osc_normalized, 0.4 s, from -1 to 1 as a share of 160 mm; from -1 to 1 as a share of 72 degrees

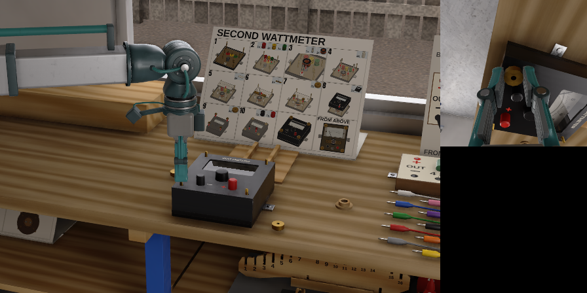R 775 381 97, 0 0 -100, -27 96 0, 23. Base. Camera 1167 -916 702, -22 90 -38, 97 24 1

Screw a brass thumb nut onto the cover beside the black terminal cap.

[0.000, 0.000, -0.059, 0.000, 0.000, 0.000, 0.72, 0.000, 0.000, 0.000]
